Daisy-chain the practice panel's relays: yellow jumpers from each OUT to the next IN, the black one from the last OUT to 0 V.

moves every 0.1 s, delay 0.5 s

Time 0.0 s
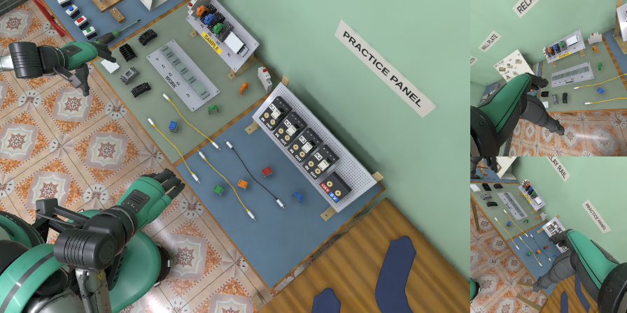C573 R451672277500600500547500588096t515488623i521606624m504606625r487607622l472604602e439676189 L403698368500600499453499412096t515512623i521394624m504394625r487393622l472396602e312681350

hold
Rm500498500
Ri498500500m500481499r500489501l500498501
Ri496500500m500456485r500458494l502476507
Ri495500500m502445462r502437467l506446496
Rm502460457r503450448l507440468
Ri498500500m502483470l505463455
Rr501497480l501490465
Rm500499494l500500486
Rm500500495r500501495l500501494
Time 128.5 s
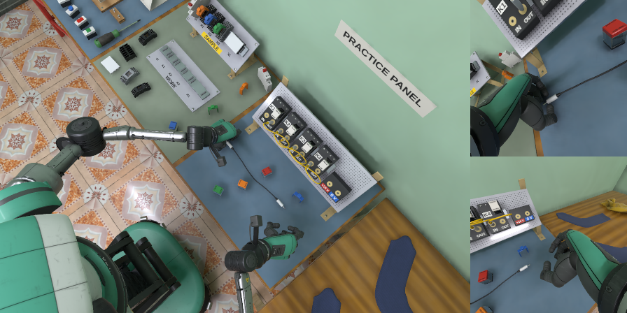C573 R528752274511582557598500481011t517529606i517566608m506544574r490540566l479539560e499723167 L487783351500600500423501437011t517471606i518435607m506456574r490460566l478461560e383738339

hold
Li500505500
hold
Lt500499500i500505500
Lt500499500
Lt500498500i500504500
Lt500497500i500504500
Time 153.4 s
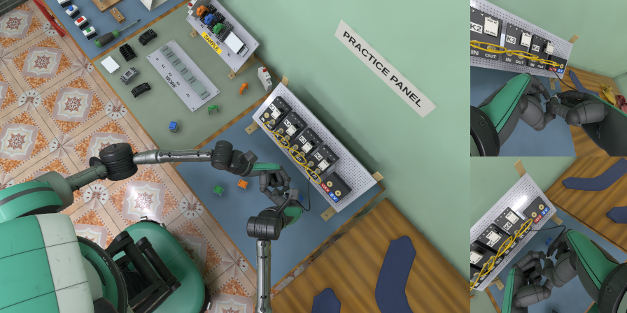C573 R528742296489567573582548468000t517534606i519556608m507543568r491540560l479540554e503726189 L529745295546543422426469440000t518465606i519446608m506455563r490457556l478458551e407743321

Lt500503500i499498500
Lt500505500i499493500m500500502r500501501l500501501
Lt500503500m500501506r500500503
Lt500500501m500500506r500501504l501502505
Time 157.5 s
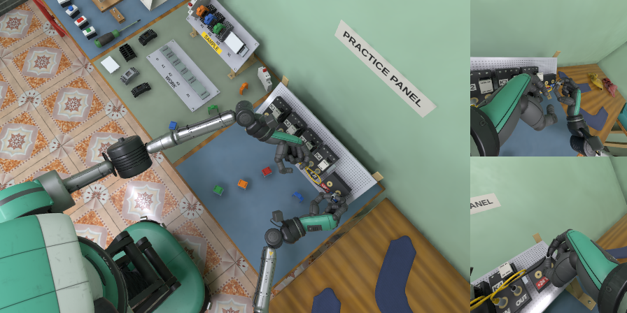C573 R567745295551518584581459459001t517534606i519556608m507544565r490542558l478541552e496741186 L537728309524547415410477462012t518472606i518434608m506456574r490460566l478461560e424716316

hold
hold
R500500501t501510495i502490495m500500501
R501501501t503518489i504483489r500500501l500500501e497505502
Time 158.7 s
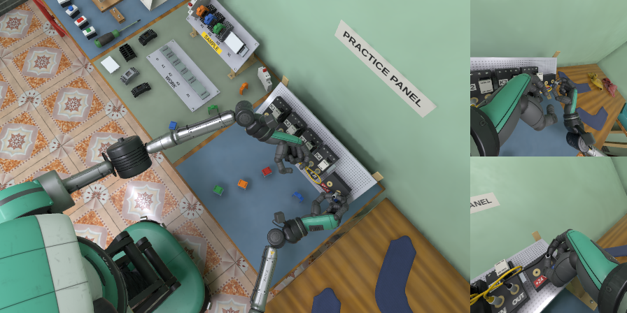C573 R568746296551516585581458459000t518535606i519555608m507544565r490542558l478542552e493747189 L536728308524547415410477462012t518472606i518434608m506456574r490460566l478461560e424716316

R504506504
R504506504500500501500
R503505503
hold
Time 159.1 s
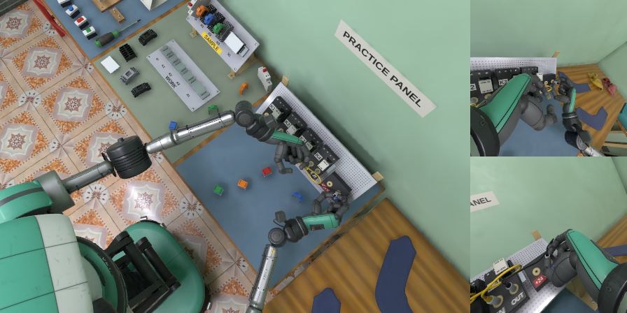C573 R569747296551516585581458459000t518535606i519555608m507545563r490543557l478542551e491749190 L536727308524547415410477462012t518472606i518434608m506456574r490460566l478461560e424716316

Rt502523485i505478484m500500499r500501499
R502504503t502520488i504481487
R501502502t501516491i503485491
R500501501t501513493i503487493
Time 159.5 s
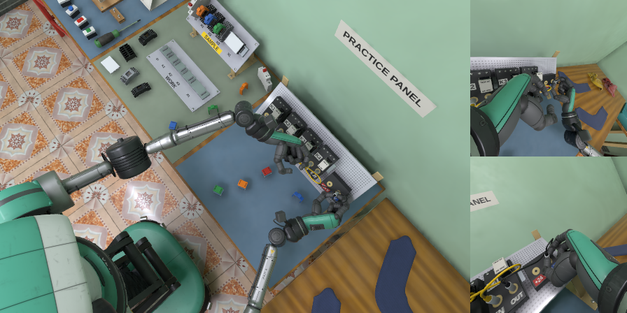C573 R569748297551516585581458459000t519535606i519556608m507545563r490543557l478542551e490750191 L536727308524547415410477462012t518472606i518434608m506456574r490460566l478461560e424716316

R500500500t500512494i502488494
Rt500511494i502489494 L500500500
R499500501t500510495i501490495
Rt500509496i498491495
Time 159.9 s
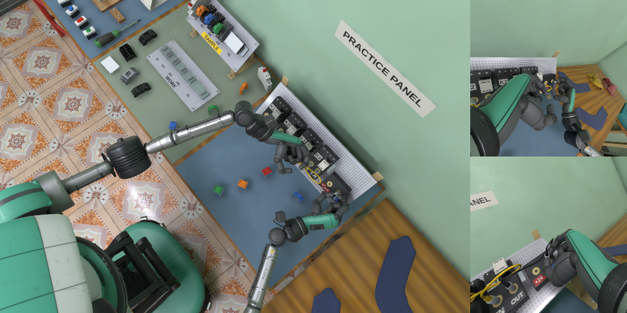C573 R569748297551516585581458459000t518535606i519555608m507545563r490543556l478542551e490750190 L536728308524547415410477462012t518472606i518434608m506456574r490460566l478461560e424716316

Ri498492495
hold
Rt502508496
Rt501506497i501495496m500499503r500499502l501500501
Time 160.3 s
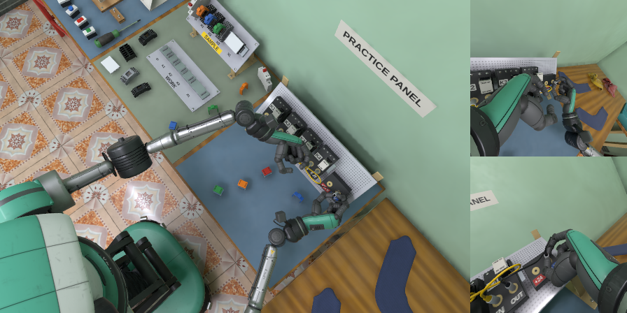C573 R569748297551516585581459459000t518535606i522555609m507545563r490543556l478542551e490750190 L537728309524547415410477462012t518472606i518434608m506456574r490460566l478461560e423717316

Rt501500499i500502498m500498507r500499504l501499503
Rt500496501i499507499m500499507r500496507l501497506
Rm499500508r500498507l501498507
Rt500496500i499505500r500499505l500499505
Rt500499499m500500503r500501503
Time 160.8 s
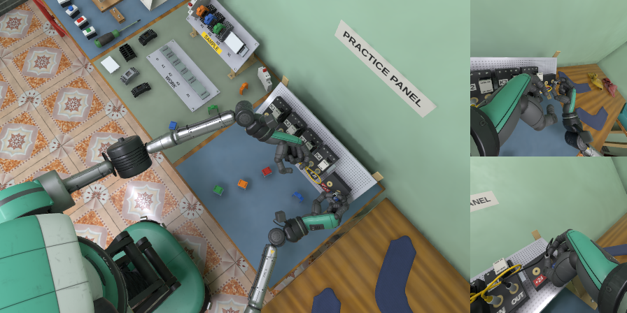C573 R569747297551516585581458459000t517535607i518556609m507545563r490543556l478542551e490750190 L537728309524547415410477462012t518472606i518434608m506456574r490460566l478461560e423717316

Rr500500502l500500501
Rt500497500i500502500m500500501
R499499497i500502500
R497499494
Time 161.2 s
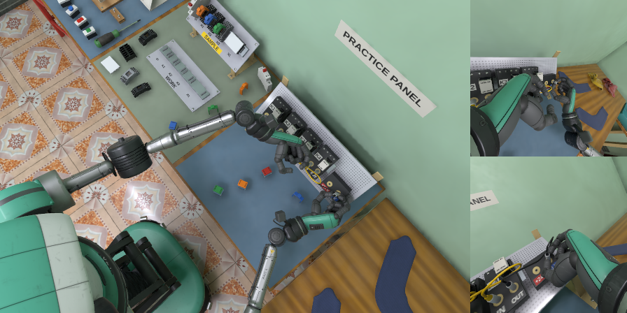C573 R569748297551516585581459459007t517531607i518562608m506544573r490540564l479539558e490750190 L537728309524547415410477462012t518472606i518434608m506456574r490460566l478461560e423717316

R494498490
R491497486
R489496482
R488495480
R487494479
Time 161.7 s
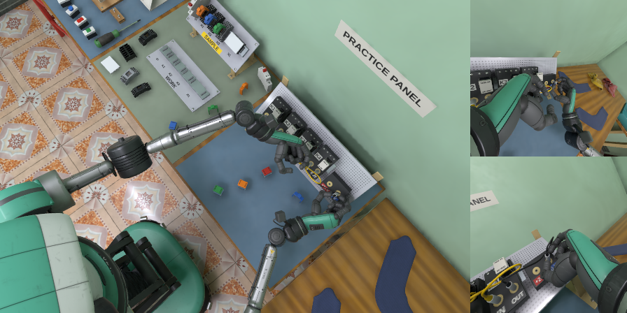C573 R569748296551516585581459459011t517529606i518565608m506544574r490540566l479539559e490750189 L537728309524547415410477462012t518472606i518434608m506456574r490460566l478461560e423717316

R487494480e499492475
R490495484
R494497490
R497499495
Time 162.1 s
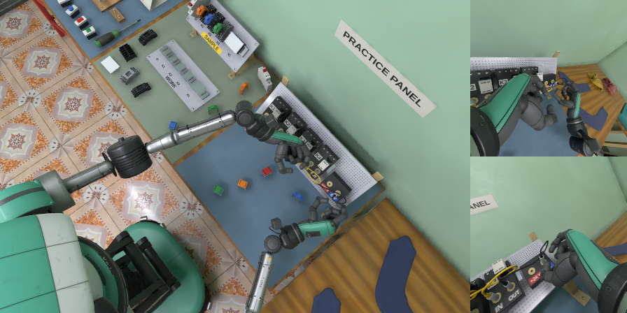C573 R564746289551516584581459459011t517528606i518565608m506544574r490540566l479539559e489750180 L537728309524547415410477462012t518472606i518434608m506456574r490460566l478461560e423717316

R499499499
hold
hold
Ri500501500
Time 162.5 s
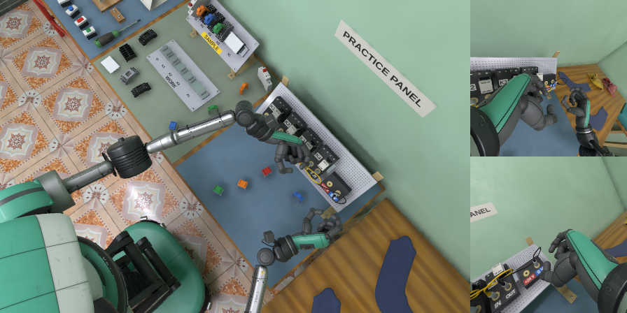C573 R560744282551516585581459459011t517528606i518565608m506544574r490540566l479539559e489747172 L537728308524547415410477462012t518472606i518434608m506456574r490460566l478461560e423716316

Rt513506503i499506503m500499504r500500501
Rt535523500i499535510m499509530r500498514l501498505
Rt545541489i504562500m497552551r496524546l497507528
Rt534553474i507560489m498596530r493575547l487542544
Rt507554467i508539481m499594497r493604511l477575524
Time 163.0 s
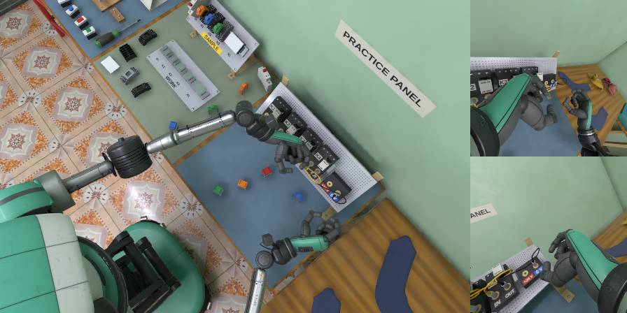C573 R559744281551516585581459459011t517528606i518565608m506544574r490540566l479539559e488747171 L537728309524547415410477462012t518472606i518434608m506456574r490460566l478461560e423716316

Rt490538474i506515489l484571498
Rt487519488i504505495m501519486r500528485l494534489
Rt493504499i501493505m501504496r500502498l499511492
Rt501498502i499472513m501483510r501490507l501500500
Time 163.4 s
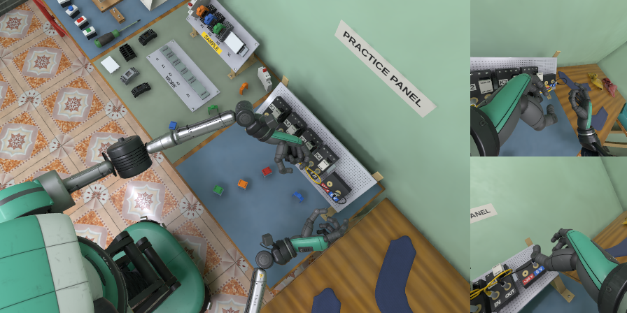C573 R559744281551516585581459459028t566566598i520625611m504595627r486565615l475547591e488747171 L537728309524547415410477462012t518472606i518434608m506456574r490460566l478461560e423716316

Rt503496504i497454508m500455514r502468512l504486506
Rt505495503i498456499m500444504r503450506l508466506
Rt506495502i499473495m500457494r503453496l508460498
Rr502474493l505473494
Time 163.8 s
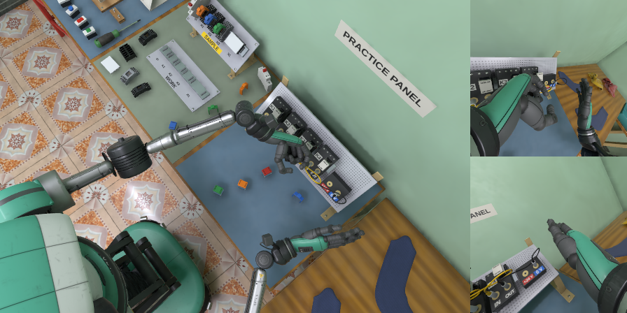C573 R559744281551516585581458459025t558604574i526638601m504650606r483639603l458615593e488747171 L537728309524547415410477462012t518472606i518434608m506456574r490460566l478461560e423716316

Rt502497502i500494497m500493496
Rr500497498l501495497
Ri499490495m500490496r500490494l501491495 L499499501
R499500501499500501500i499480486m500478485r501478484l502483486 L495499505e494500509
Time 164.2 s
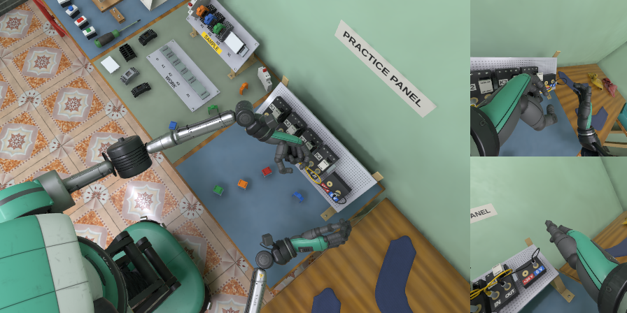C573 R559744281551516585581459459000t562598577i523586608m505591615r486589611l466582598e488747171 L537728309524547415410477462012t518472606i518434608m506456574r490460566l478461560e423716316

R498500502497501502500i499477479m500474477r501476477l502482481 L488499510e488503517
R496500504495502503500i500490492m500489491r500490491l501492492 L478499519e480510523
R495500505494502505500t500501500i501499498m501498498r500499498l500499499 L470498527e475514525
R495501506493502506500t498501500i501499498m501499498r500499498l500499499 L466497532e473514525
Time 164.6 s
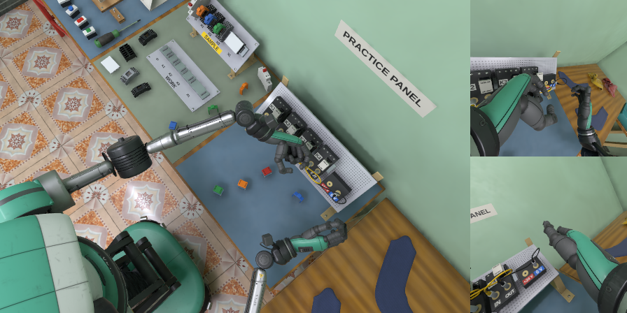C573 R559744281551516585581459459000t564596579i523578604m505582610r487577605l469567591e488747171 L537728309524547415410477462012t518472606i518434608m506456574r490460566l478461560e423716316

R495501506492502506500t496502500i500498497m501498497r500498497l500499498 L464496533
R494501506491503507500t496502499i500497496m500497496r500498497l500499498 L464498533
R494500506492503507500t495502499i500497496m500497495r500498496l500499498 L464497534
R495501506492503506500t495502499 L464497534
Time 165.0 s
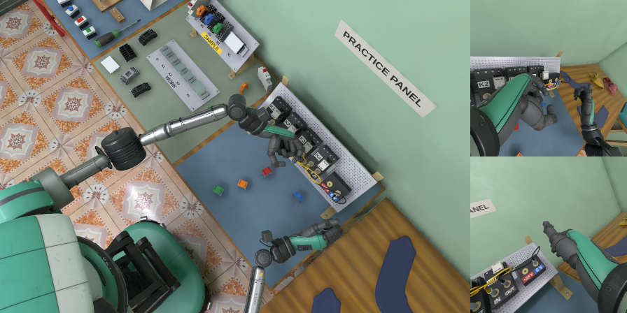C573 R558745282552524582582460460000t564596580i522560590m504561594r488557589l470552577e489746172 L528727317524547415411477462012t518472606i518434608m506456574r490460566l478461560e415720325

R495501506492503506500i500498497m500498497r500498497 L464497533
R495501506492502506500t497501499i500499497m500498497r500499498l500499499 L464496533
R495500506492502506500i500499498r500499498 L464497533
R495501506492503506500t498501500i500499498m500499498r500499498e505495514 L464497533
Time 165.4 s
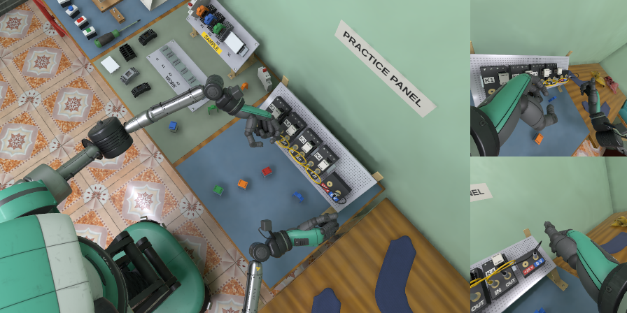C573 R556746285551539576585464461000t560598579i523556584m505557589r488554585l470551574e491746176 L513726331524547415411477462012t518472606i518434608m506456574r490460566l478461560e403725334

R495501506492503506500t509496502i500500499m500500499r500499498l500499496e505495515 L464497533
R495500506492502506500 L464497534
R495501505492502506500 L464497534
R496500504494502505500 L465497534
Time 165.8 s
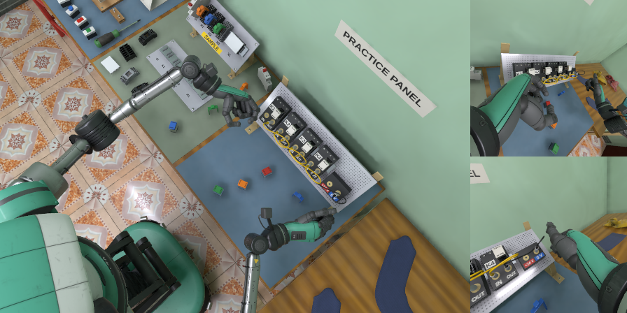C573 R554747287550552569587467463000t555600578i523554581m505555584r488552581l471550573e493745181 L497725346524547415411477462012t518472606i518434608m506456574r490460566l478461560e393726340

R498500503497502503500 L465497533
Rt501500500 L465497532
L468497529
L476497521e493487506
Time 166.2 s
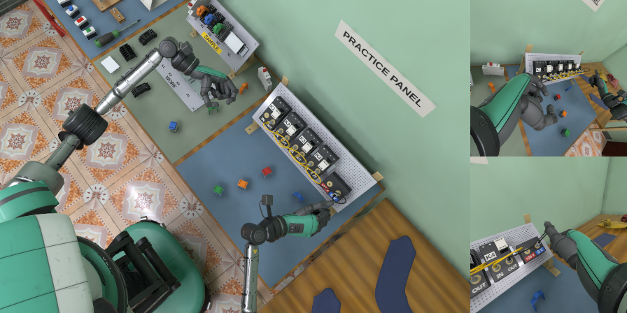C573 R551748290547564560588470463000t563596580i523554580m505555583r488552579l471549569e494744187 L481723361524547415410477462012t518472606i518434608m506456574r490460566l478461560e385725344

L485498513
L493499507
hold
hold
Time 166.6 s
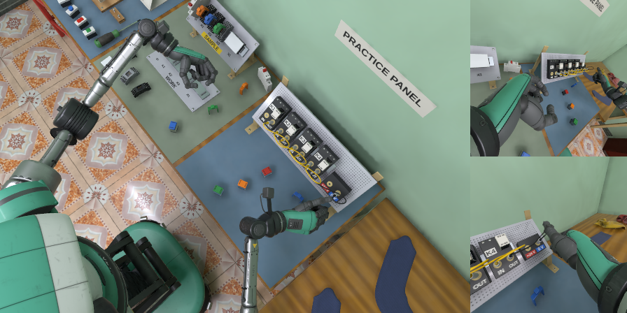C573 R551748290546567558588472462000t565596580i523554580m505555583r488552579l471549569e495744190 L466722375524547415410478462012t518472606i518434608m506456574r490460566l478461560e380721346

hold
R500498500497499501500
R502497501494499503500
R504495503491499505500
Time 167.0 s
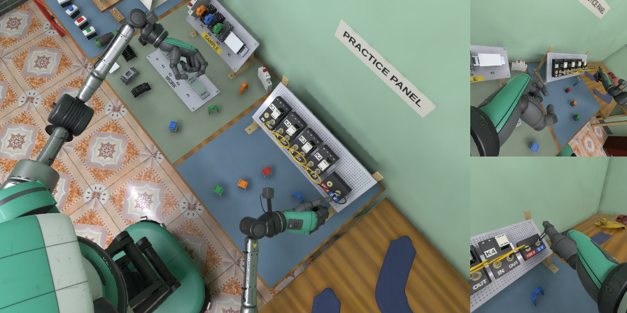C573 R551748290546567558588472462000t565596580i523554580m505555583r488552579l471549569e495744190 L462722379524547415410477462012t518472606i518434608m506456574r490460566l478461560e379718347

R505494506488498507500
R506493510488497506500
R506493513491498505500
R506495516495499503500
R507498517498500501500
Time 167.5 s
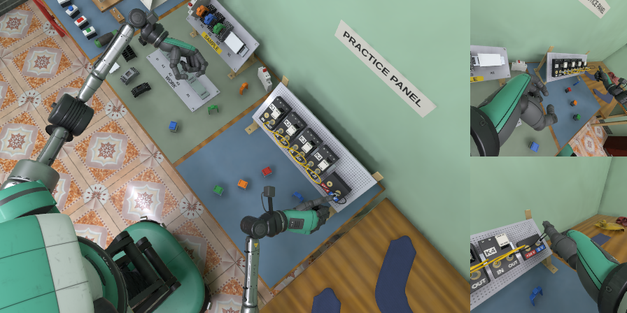C573 R551748290544572554589472465000t565596580i523554580m505555583r488552579l471549569e496742192 L462722378524547415410477462012t518472606i518434608m506456574r490460566l478461560e379718347

R508503514e500495514
R507507510
R506509506
R506510505
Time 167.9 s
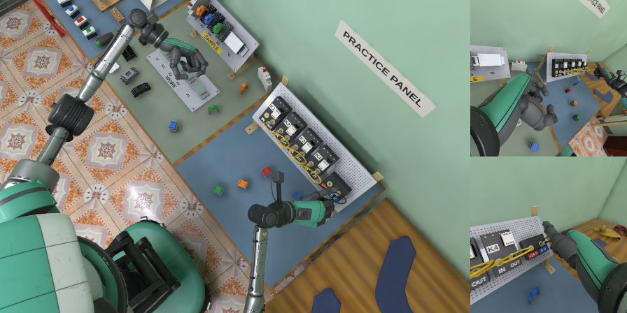C573 R554745295536583544593475472000t565596580i523554580m505555583r488552579l471549569e498738202 L462722378524547415410477462012t518472606i518434608m506456574r490460566l478461560e379718347

R506510504m500500501
R505511503m500500501
R505511503
R506513503
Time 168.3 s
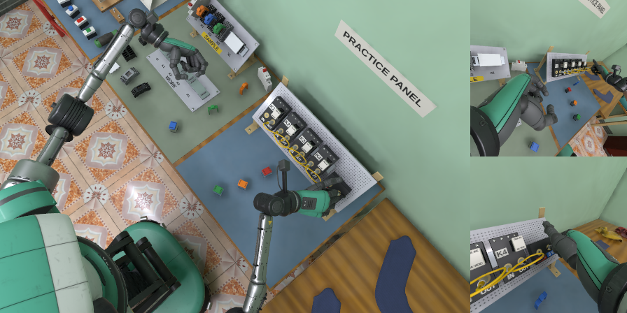C573 R557747300536583543593475472000t565596580i523554580m505555584r488552579l471549569e497736206 L462722378524547415410477462012t518472606i518434608m506456574r490460566l478461560e379718347

R507514503
R506514503m500500502
R506514503
Rm500500503
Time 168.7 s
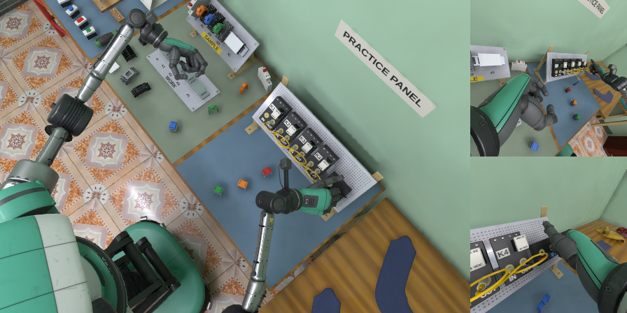C573 R558748301537583543592474472000t565596580i523554580m505555583r488552579l471549569e497736208 L462722378524547415410478462012t518472606i518434608m506456574r490460566l478461560e379718347

R505512501
hold
hold
R503508500
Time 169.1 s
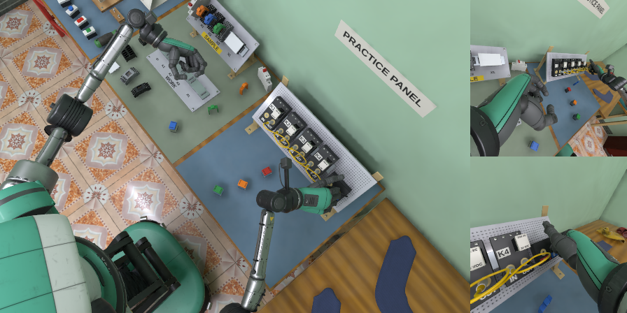C573 R559750302538582542592473471000t565596580i523554580m505555583r488552579l471549569e496737209 L462722378524547415410478462012t518472606i518434608m506456574r490460566l478461560e379718347

R501503498m500501503
R498498495
R493493491i500500501
R489492486503499500500
R488494483506500498500e502505476
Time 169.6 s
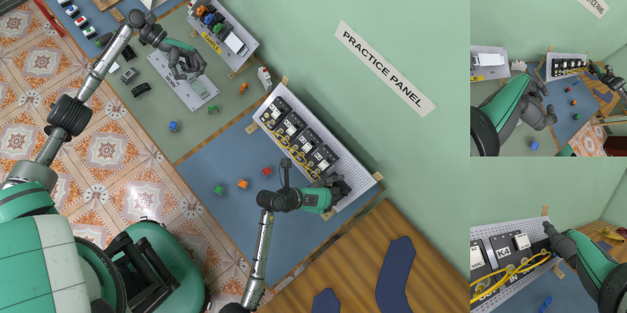C573 R559750302538582542592472471000t565596580i523554580m505555583r488552579l471549569e496737209 L462722378524547415410478462012t518472606i518434608m506456574r490460566l478461560e379718347

R488499481510502495500i500501500m500500499
R488503482512502494500m500500498
R490504485511502494500
R492503488509502495500
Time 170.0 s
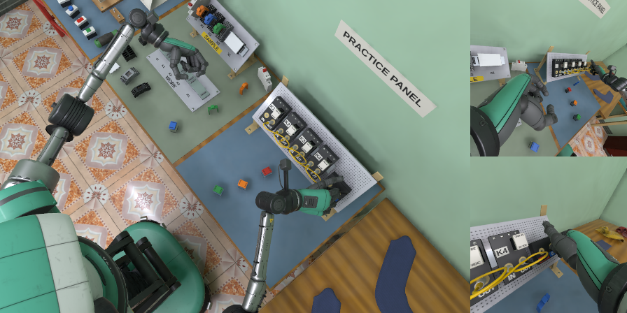C573 R557748300536583543592474472000t565596580i522554580m505556586r488552579l471549569e497738204 L463722379524547415410477462012t518472606i518434608m506456574r490460566l478461560e379718347

R495502494
hold
R500500500500500500500
hold
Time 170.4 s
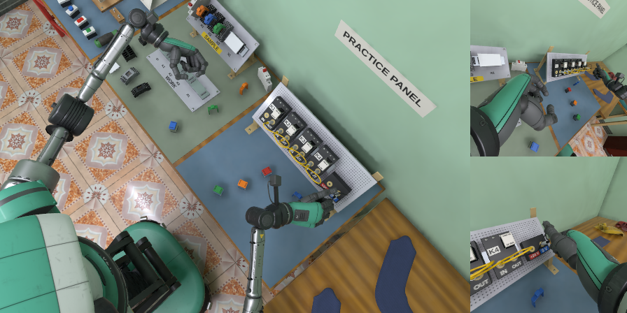C573 R552748292543573553590472466000t565596580i522554580m505556584r488552579l471549569e496742193 L462722378524547415410477462012t518472606i518434608m506456574r490460566l478461560e379718347

hold
R501499500498499501500
R503498501495499503500
R505496503491499505500
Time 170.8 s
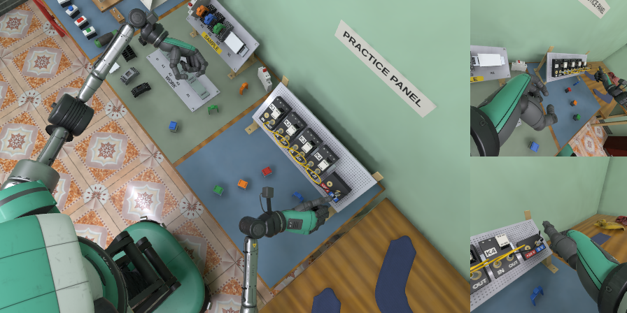C573 R551748290546568557588471463000t565596580i522555580m505556584r488552579l471549569e495744190 L462722379524547415410477462012t518472606i518434608m506456574r490460566l478461560e379718347

R506495506488498507500
R507494510489498507500
R507494514491498505500
R507497516e503489520
R507500516
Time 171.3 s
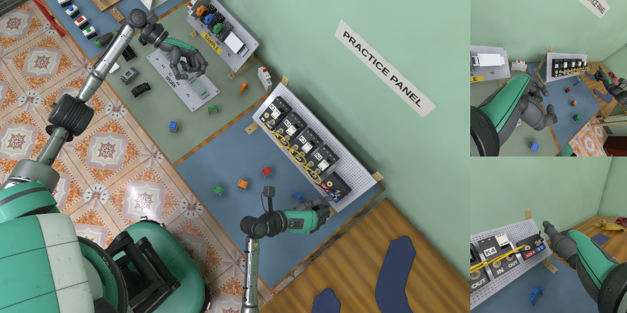C573 R551748290544572554589472465000t565596580i522555580m505556584r488552579l471549569e496742192 L462722378524547415410477462012t518472606i518434608m506456574r490460566l478461560e379718347

R507504512500500500500
R507507508
R507508506
R505507504
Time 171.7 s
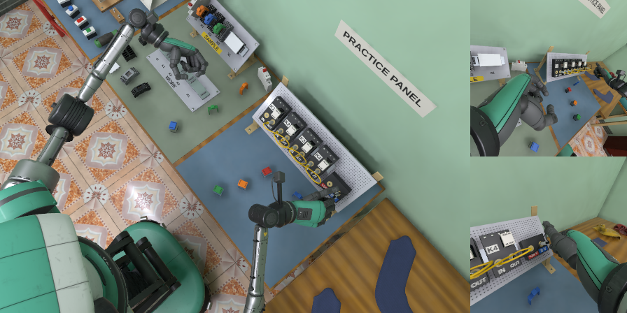C573 R554746295536583544593475472000t565596580i522555580m505556584r488552579l471549569e498737202 L462722378524547415410477462012t518472606i518434608m506456574r490460566l478461560e379718347

R504508503
R506510505
R507512505
R507514505
